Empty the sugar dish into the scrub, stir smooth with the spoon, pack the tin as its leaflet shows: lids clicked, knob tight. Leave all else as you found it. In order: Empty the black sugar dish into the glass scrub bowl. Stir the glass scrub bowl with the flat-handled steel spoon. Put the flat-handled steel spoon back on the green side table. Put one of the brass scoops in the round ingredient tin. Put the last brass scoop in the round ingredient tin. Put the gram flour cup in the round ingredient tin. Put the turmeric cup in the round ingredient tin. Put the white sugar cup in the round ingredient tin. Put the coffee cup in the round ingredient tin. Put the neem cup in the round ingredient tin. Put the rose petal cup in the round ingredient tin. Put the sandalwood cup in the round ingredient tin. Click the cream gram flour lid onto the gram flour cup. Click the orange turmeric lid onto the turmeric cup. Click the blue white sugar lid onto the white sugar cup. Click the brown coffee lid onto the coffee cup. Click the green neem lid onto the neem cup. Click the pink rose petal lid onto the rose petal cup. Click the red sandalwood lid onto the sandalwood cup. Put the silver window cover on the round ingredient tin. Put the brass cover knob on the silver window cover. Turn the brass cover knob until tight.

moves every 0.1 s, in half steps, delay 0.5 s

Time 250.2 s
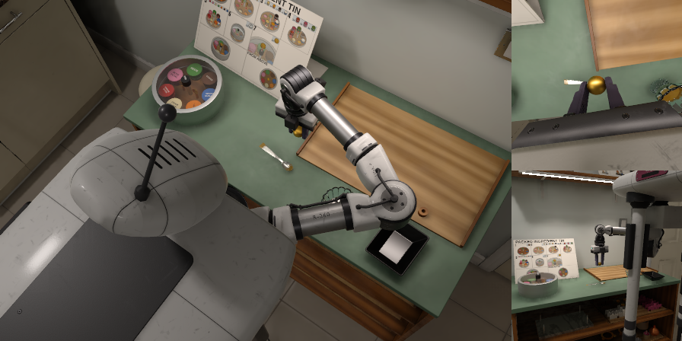C564 R504801426500600500587500451031e551748347

R403494562500466502500
R403494562502466500500
R403494562502464500500e429504590
R403494562502464500500
R403494562500466500500
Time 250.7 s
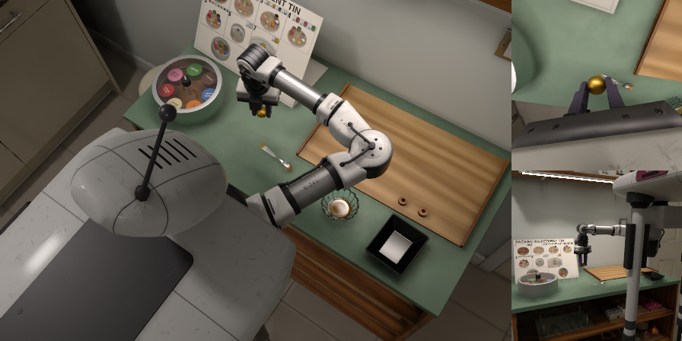C564 R478799443501600499598499481031e543746377

R403494564500466500500
R403494564502466500500
R405494562502466500500
R410494561502466500500
R421494553502472500500
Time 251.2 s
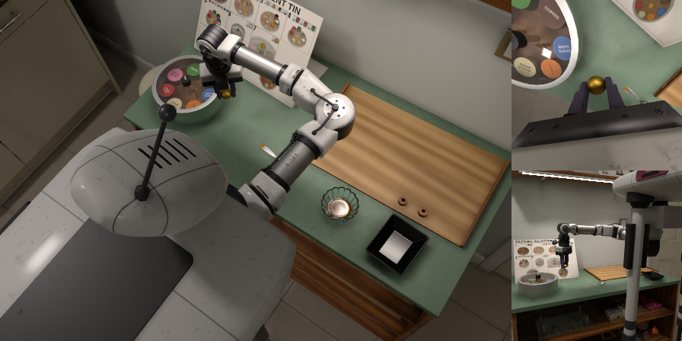C564 R452798460500600500599500513031e525746402

R439496539502478500500
R468498521502488500500
R491498509
R502498502
hold
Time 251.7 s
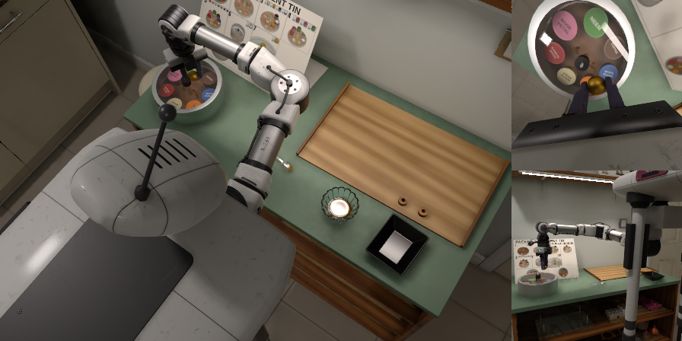C564 R428796476500600499590500543031e500746419

hold
hold
R500510498
R500520498
R502524498
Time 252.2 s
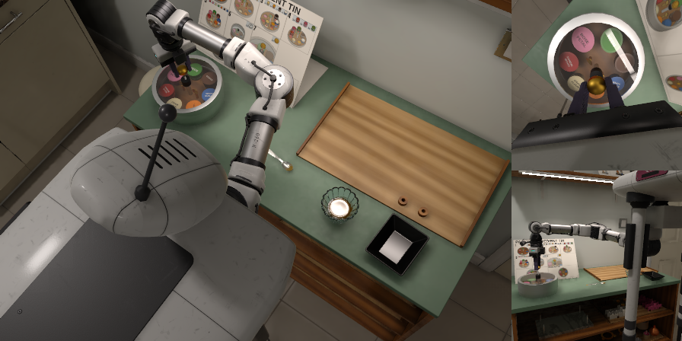C564 R422796480500600500587500549031e491745423

R502520498
R500516500
R498512500
R500512500
R500510500
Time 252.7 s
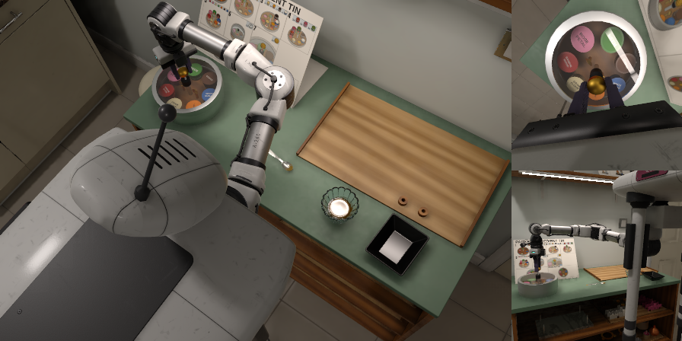C564 R422798480500600500587500549031e492746423

R500506500
hold
hold
R500504500500546500500
R500504500500592500500
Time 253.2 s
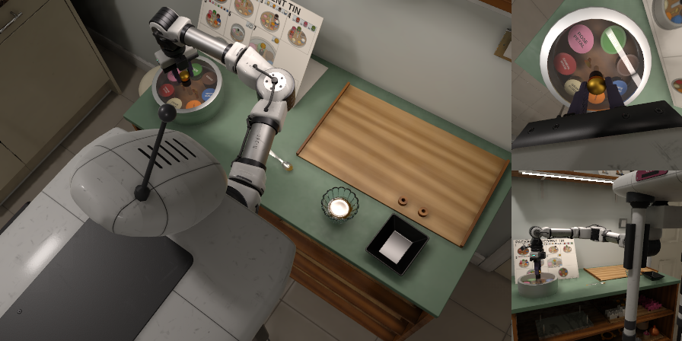C564 R422802479500600500587500549031e492749423

R500504500500612500500
R500504500500614500500
R500504500502616500500
R502504500502616500500e502504500
R502504500500616500500
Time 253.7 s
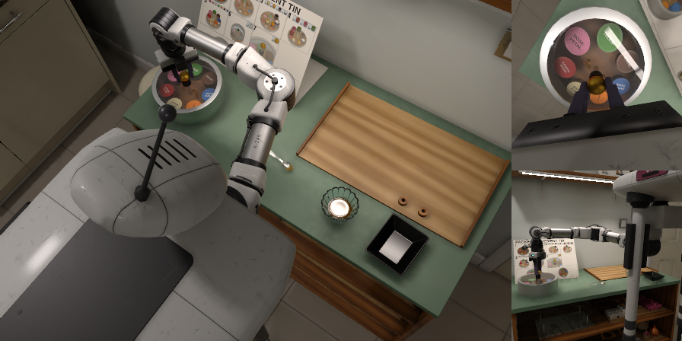C564 R422802479500600500595500530031e492749423

R502504500500616500500
R502504500502616500500
R502504500502616500500
R504504499502616500500
R504504499500616500500
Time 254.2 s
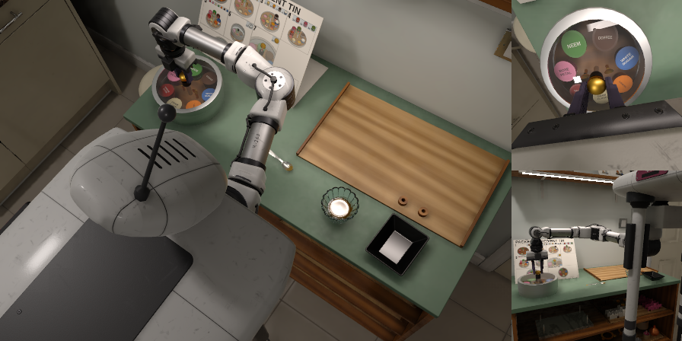C564 R422802480500600500575500434031e492747423

R504504499500616500500
R503504496500616498500
R503504496500616498500
R503504496500616500500
R503504496500616500500
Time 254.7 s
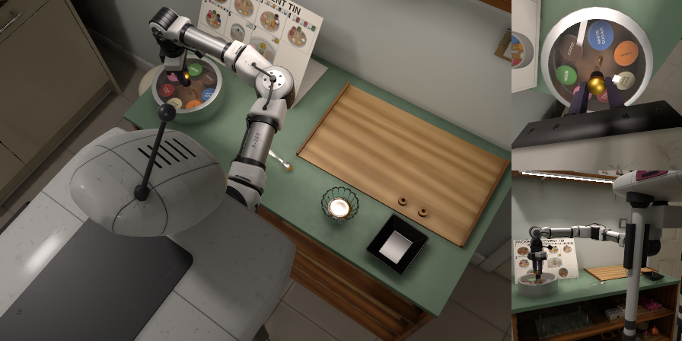C564 R421802480499600501481500402031e492746423

R503504496500616500500
R503504494498616500500
R503504494498616500500
R501504494500616500500
R501504496500614500500
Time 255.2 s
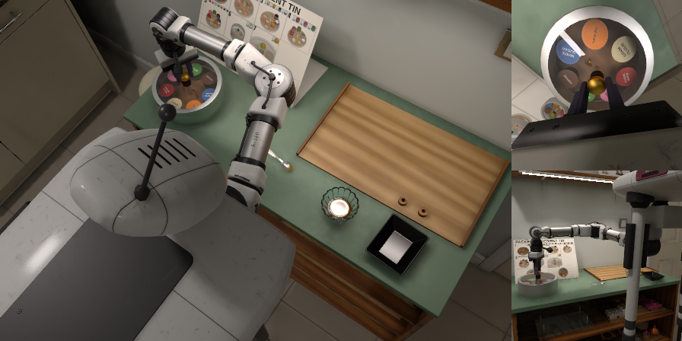C564 R422802480499600501406500466031e492744422

R501504496500614500500
R501504496500616500500
R501504496500616500500
R501504496500608500500
R501504496500570500500
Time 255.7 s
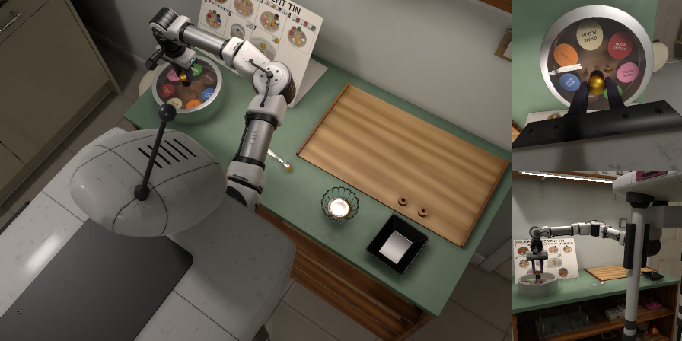C564 R422802480500600501423499564031e491741422

R500504498500528500500
hold
hold
R500500500
hold
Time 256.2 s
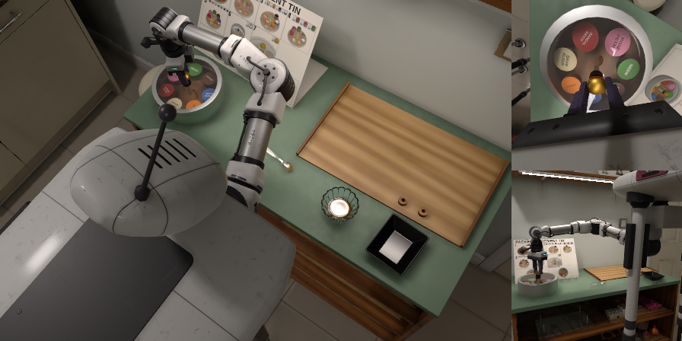C564 R422802480500600500510500600031e491738422

hold
hold
R500500500500500500510
hold
hold
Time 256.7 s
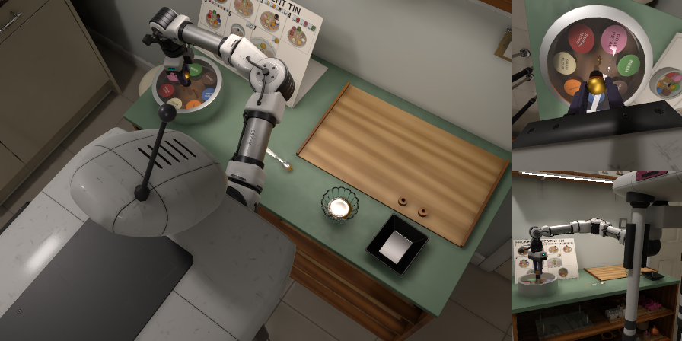C564 R422802480500600500515500599031e490737422

hold
hold
hold
R500500500500484500500
R500502498500440500500
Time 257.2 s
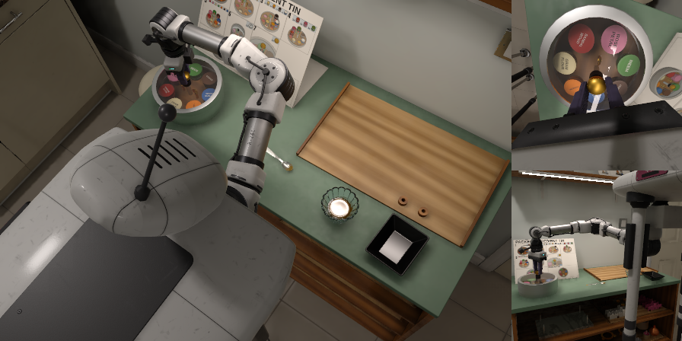C564 R422802480500600500515500599031e490737422

R500504498500404500500
R500504498498388500500
R500502500498386500500
R498500502500384500500
R498500500500386500500
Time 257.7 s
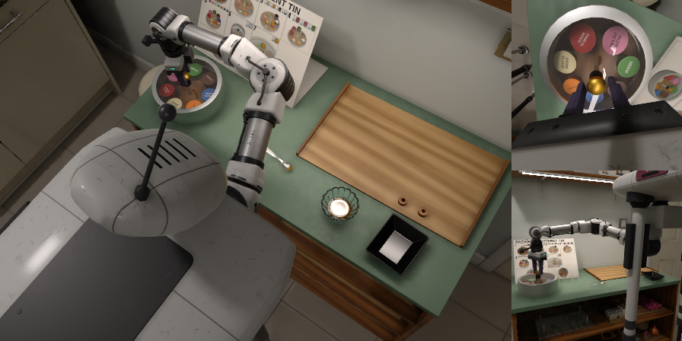C564 R422802480500600500506500600041e490737422

R500500500498386500500
R500500500498386500500
R500500500500384500500
R500500500500384500500
R500500500498386500500
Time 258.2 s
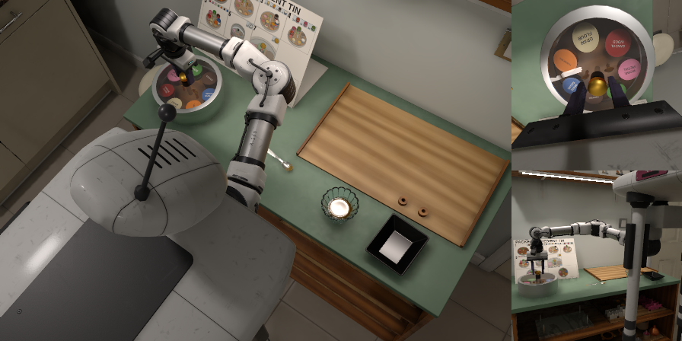C564 R422803480500600501418500558041e491740422

R498500500498386500500
R500500500500386500500
R500500500500386500500
R500500500498386500500
R498500500498384500500e500516502
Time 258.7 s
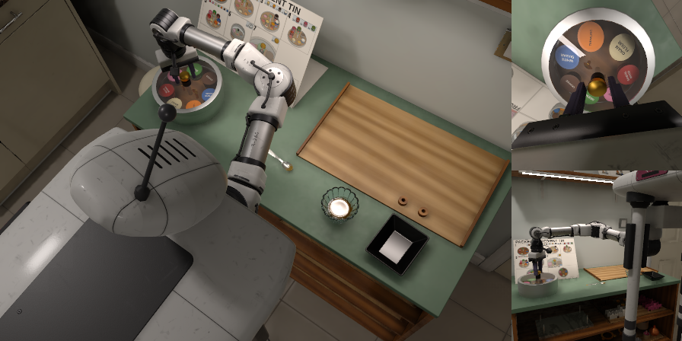C564 R422803480500600501409500459041e492743422

R500500500498384500500
R500500500500386500500
R500500500500386500500
R500500500498386500500
R500500500498386500500
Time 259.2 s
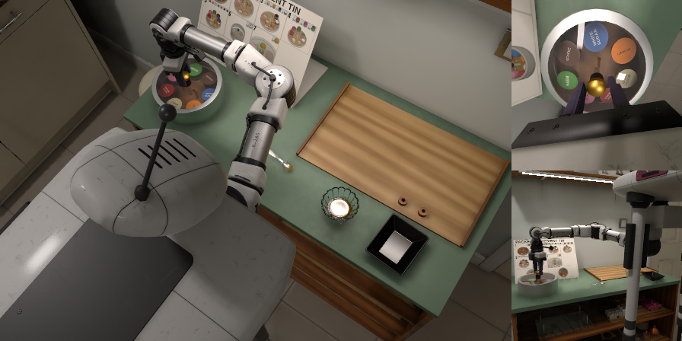C564 R422803480500600500489500401041e492745422

R500500500498386500500
R500500500500384500500
R500500500500384500500
R500500500498386500500
R500500500498404500500
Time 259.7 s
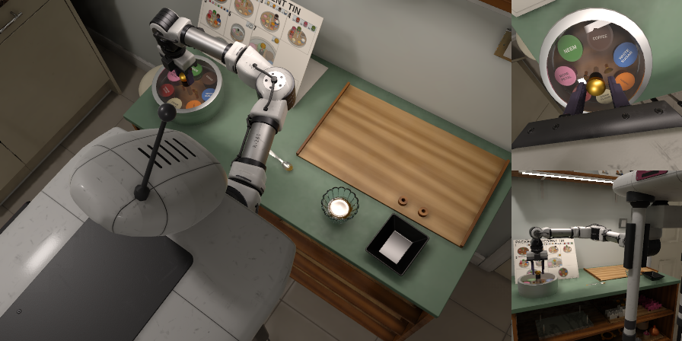C564 R422803480500600500580500440041e492747423

R500500500500444500500
hold
hold
R500500500500502500478
hold
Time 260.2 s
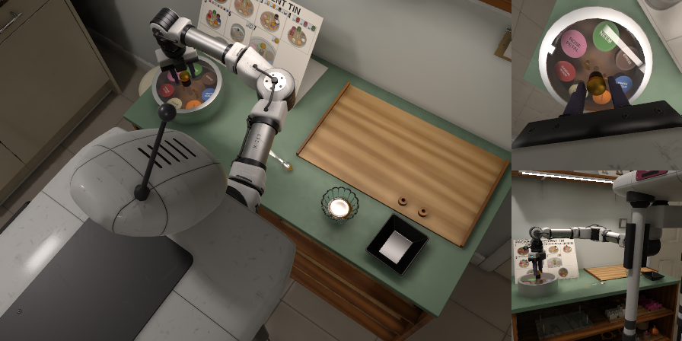C564 R422803479500600500593500537041e492748423

hold
hold
hold
hold
hold
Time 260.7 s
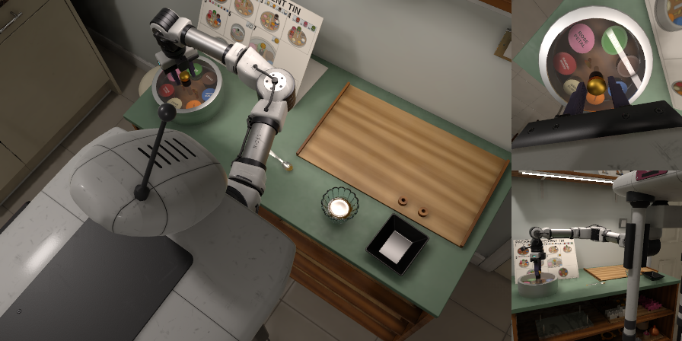C564 R422803480500600500586500551041e492749423

hold
R500500500500546500500
R500500500500592500500e500504500
R500500500500612500500
R500500500500614500500
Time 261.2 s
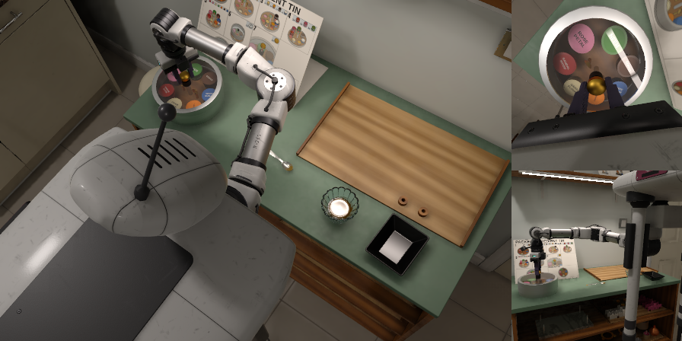C564 R422803480500600500586500551031e492749423

R500500500502616500500
R500500500502616500500
R502500500500614500500
R502500500500614500500
R502500500502614500500
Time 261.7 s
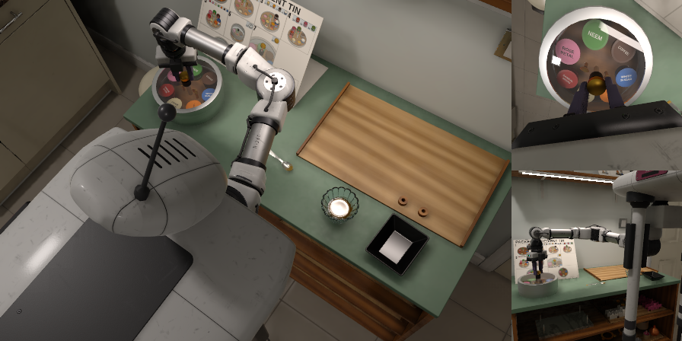C564 R422803479500600500600500491031e492749423

R502500500502616500500
R502500498502616500500
R502500498502614500500
R502500498502614498500
R504500499500614498500
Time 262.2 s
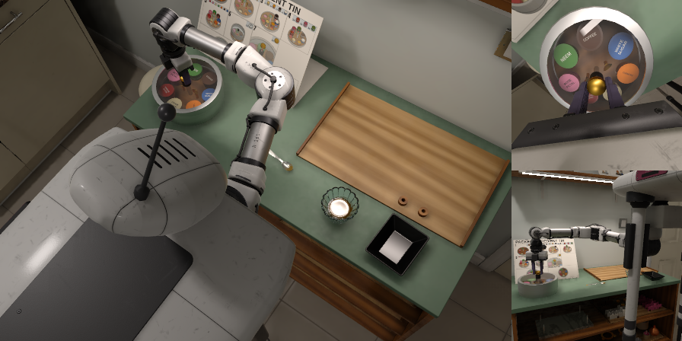C564 R422803480500600500543500410031e492747423

R503500496500616500500
R503500496502616500500
R503500496500614498500
R503500496500614498500
R503500496500614500500
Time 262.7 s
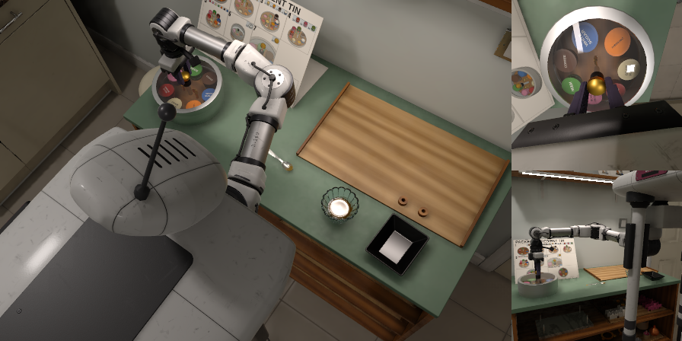C564 R422803480500600500444500417031e492745423

R503500496500614500500
R501500496500614500500
R501500496500616500500
R501500496500616500500
R501500496500614500500e498494500
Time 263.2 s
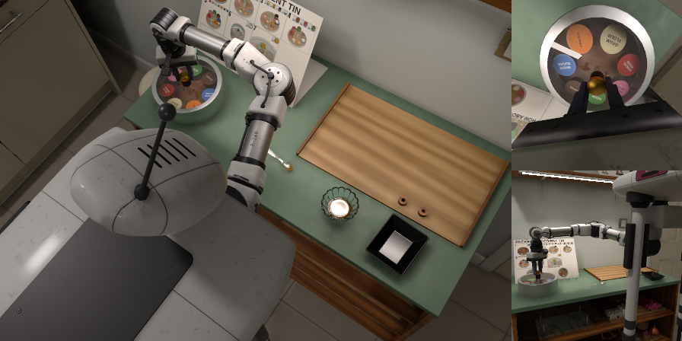C564 R422803480500600501400500507031e492743422

R501500496500614500500
R501500496500608500500
R500500498500568500500
R500500498500526500500
hold
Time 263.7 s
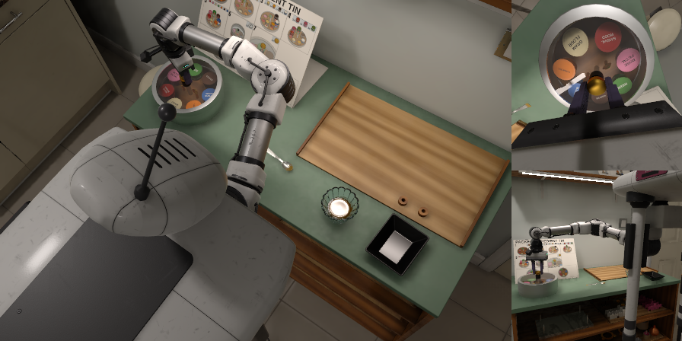C564 R422803480500600501455500590031e491739422

hold
R500500498500500500510
hold
hold
hold
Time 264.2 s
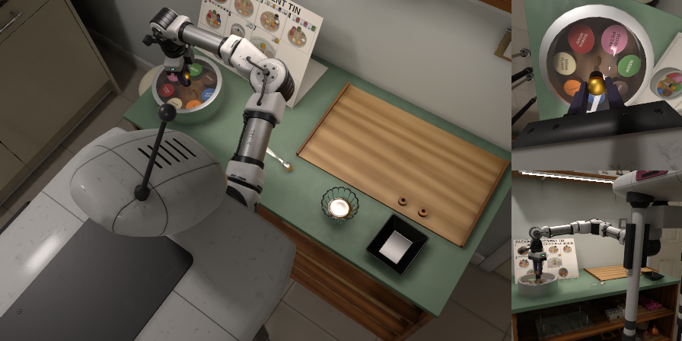C564 R422803480500600500515500599031e490738422

R500500500502490500500
R500500500500452500500
R500498500500412500500
R498500500498390500500
R500500500498386500500
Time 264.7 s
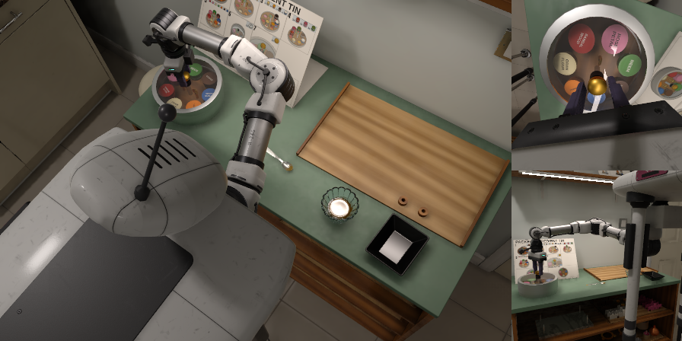C564 R422803480500600500516500599041e490738422

R500500500500386500500
R500500500500386500500
R500500500498384500500
R500500502498384500500
R498500502500386500500
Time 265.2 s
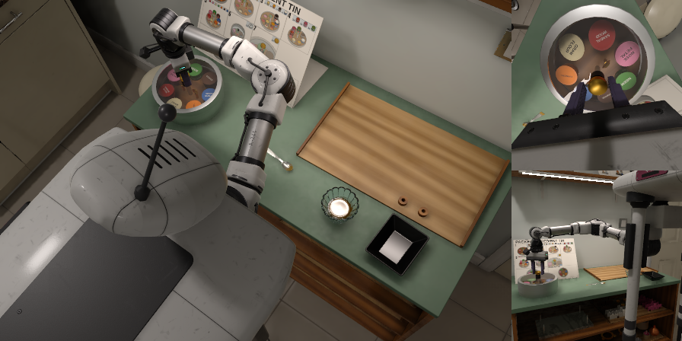C564 R422803479500600500454500589041e491739422

R498500500500386500500
R500500498498386500500
R502500500498386500500
R500500500500386500500
R500500500500384500500
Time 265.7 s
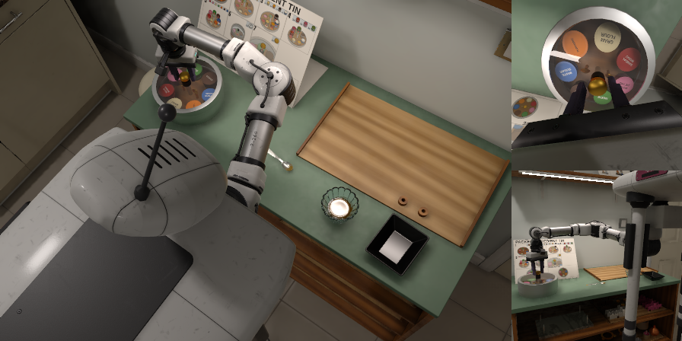C564 R422803480500600500400500505041e491742422

R500500500498384500500e500514502
R500500500498386500500
R498500500498386500500
R500500500498386500500
R500500500498384500500
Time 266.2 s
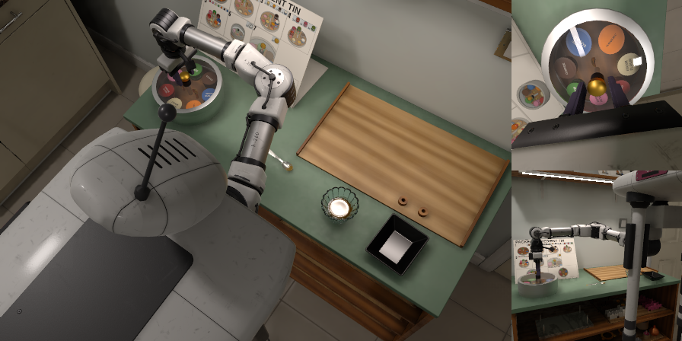C564 R422803480500600501444501417041e492744422

R500500500500384500500
R500500500500386500500
R500500500498386500500
R500500500498386500500
R500500500498386500500
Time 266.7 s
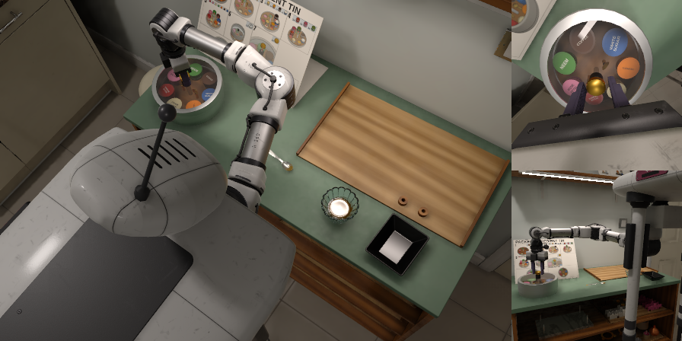C564 R422803480500600500543500410041e492747423

R500500500500386500500
R500500500500392500500
R500500500500430500500e502510500
hold
hold
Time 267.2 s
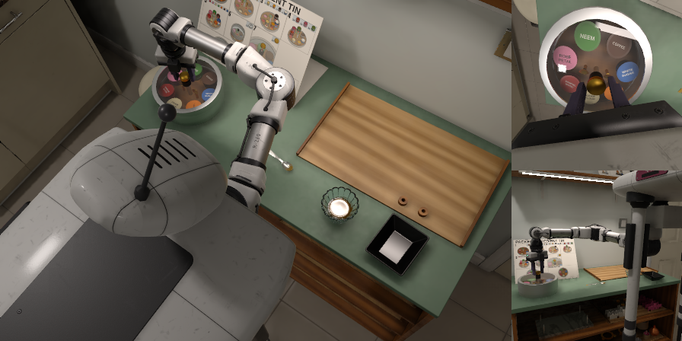C564 R422803479500600500600500492041e492748423

R500502500500500500478
hold
hold
hold
hold
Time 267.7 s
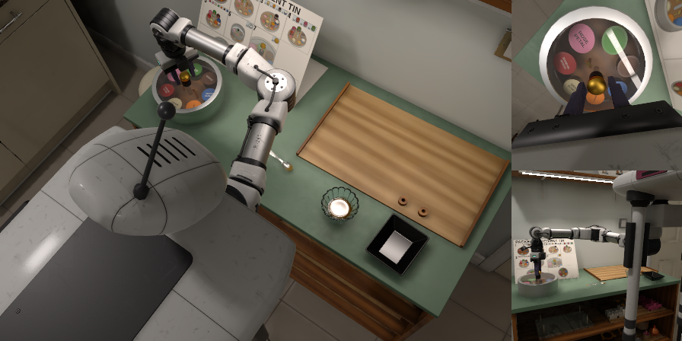C564 R422803479500600500586500551041e492749423

hold
hold
hold
R500498500500546500500
R500498500500592500500
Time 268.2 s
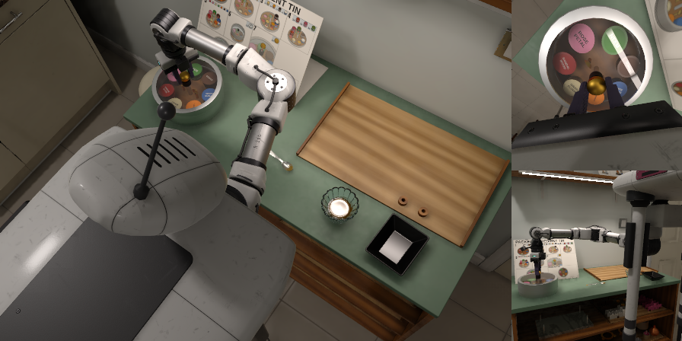C564 R422803479500600500586500551031e492750423

R500498500500614500500
R500498500500614500500
R500498500500616500500
R500498500502616500500
R502498500502614500500
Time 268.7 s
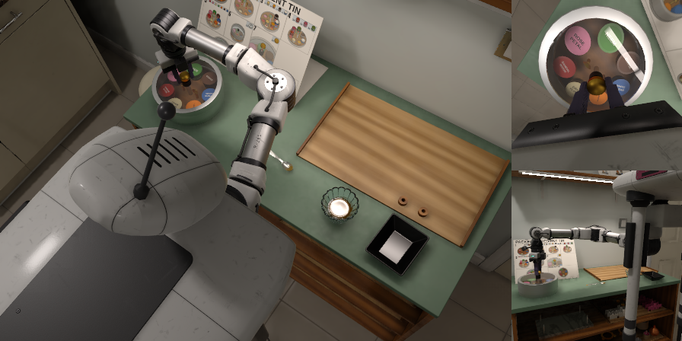C564 R422803479500600500595500532031e492749423

R502498500502614500500
R502498500502616500500
R502498500502616500500
R502498498502614500500
R504498499502614500500
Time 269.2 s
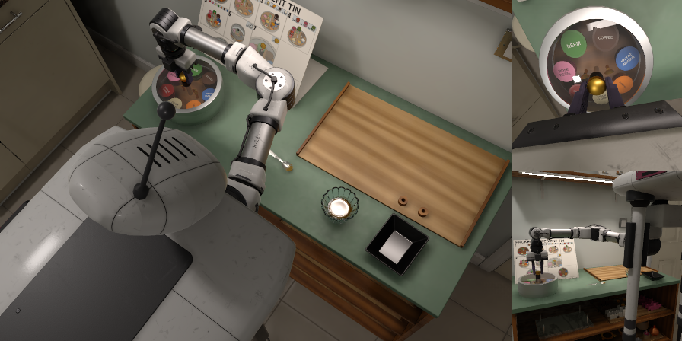C564 R422803480500600500576500435031e492748423

R504498499500616500500
R505498497500616498500
R503498496500616498500
R503498496500614498500
R503498496500614500500
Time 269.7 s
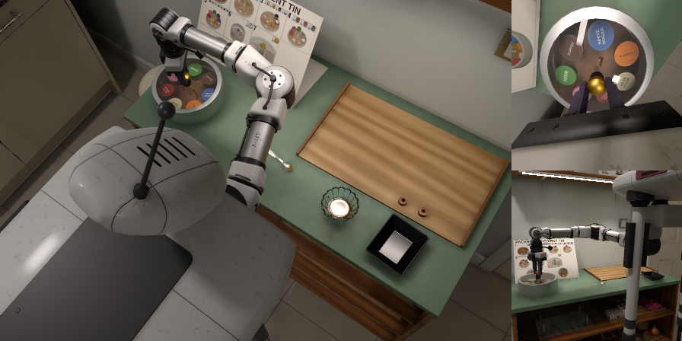C564 R421803480499600500482500402031e492746423

R503498496500614500500
R503498496500616500500
R501498494500616500500
R501498496500614500500
R501498496500614500500
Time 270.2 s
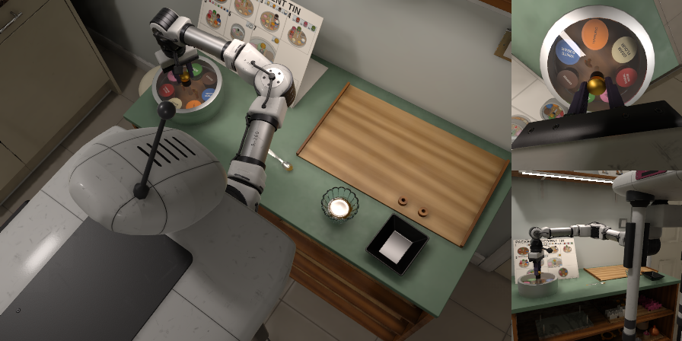C564 R422803480500600501406500466031e492744423

R501498496500614500500
R501498496500614500500
R501498496500614500500
R501498496500608500500
R498498498500570500500
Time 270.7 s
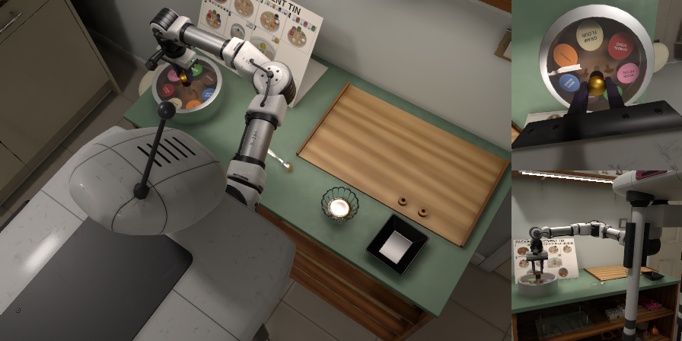C564 R422803480500600501423499564031e492741422

hold
R500498498
hold
R500498498500500500510
hold
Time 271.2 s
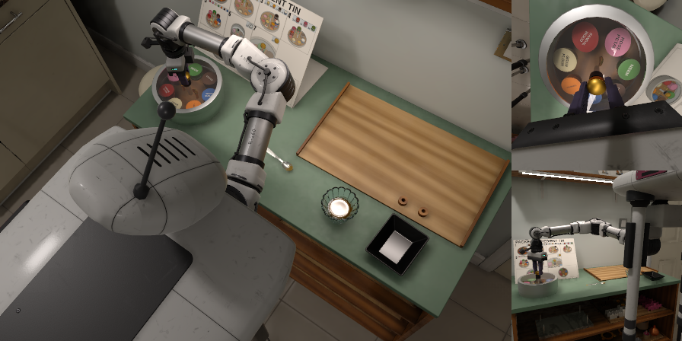C564 R422803480500600500511500599031e491738422

hold
hold
hold
R500500500
R500502500500492500500
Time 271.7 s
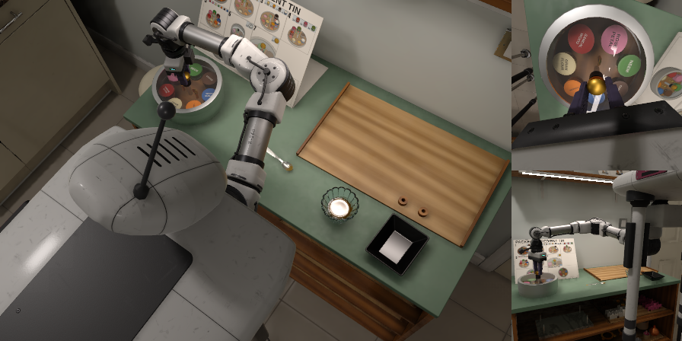C564 R422803480500600500516500599031e491737422

R500500500500454500500
R500500500500412500500
R500500500500390500500
R500502500500386500500e502520502
R500500500500384500500
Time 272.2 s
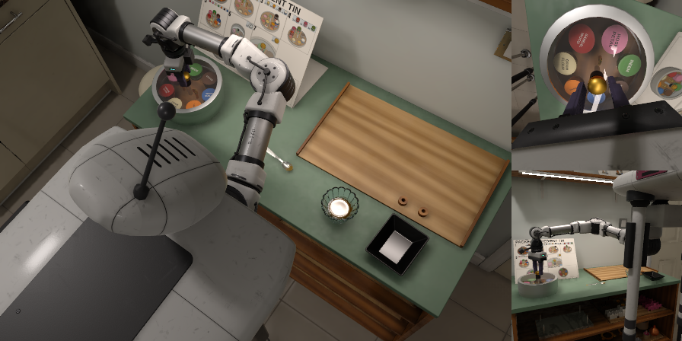C564 R422803480500600500515500599041e491737422

R500500500498384500500
R500498500500386500500
R498500500500386500500
R500500500500386500500
R500500500498384500500
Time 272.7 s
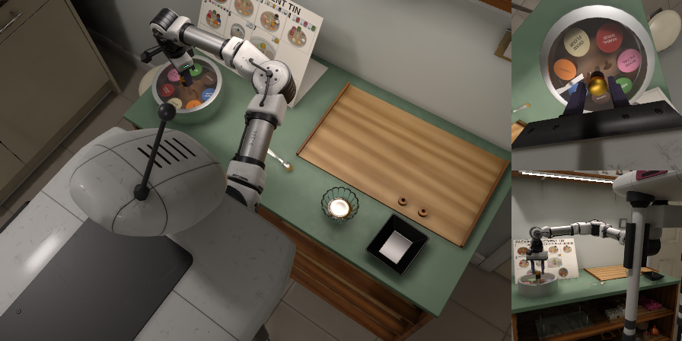C564 R422803480500600500437500578041e491740422

R500500500498384500500
R498500500500386500500
R498500500500386500500
R500500500500386500500
R500500500498384500500
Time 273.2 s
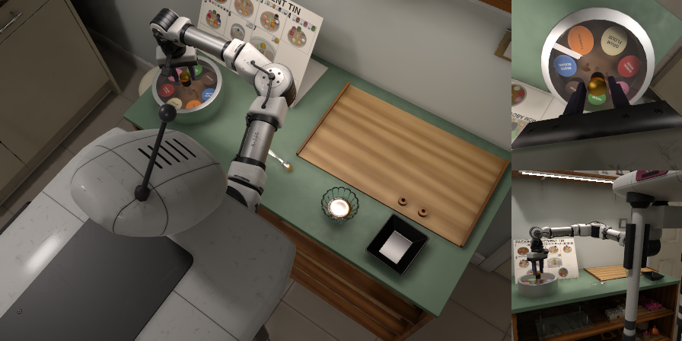C564 R422803480500600501401500485041e492743422

R500500500498384500500
R500500500500386500500
R500500500500386500500
R500500500498386500500
R500500500498386500500
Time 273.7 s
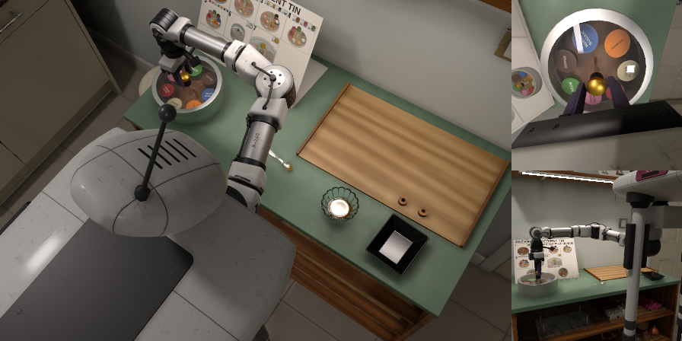C564 R422803479500600501463500407041e492745422

R500500500500386500500e500512502
R500500500500384500500
R500500500498384500500
R500500500498386500500
R500500500500386500500
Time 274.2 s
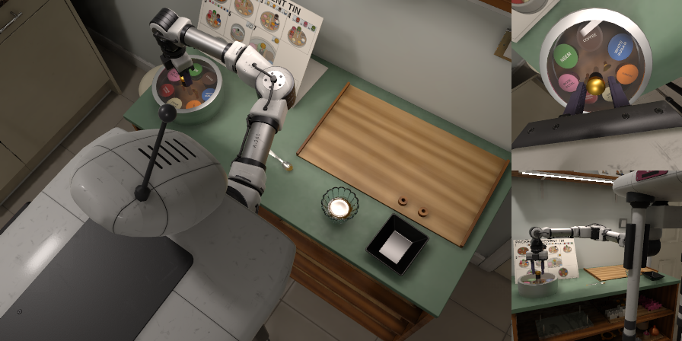C564 R422803479500600500561500421041e492747423

R500500500500392500500
R500500500500430500500
hold
hold
R500500500500500500478
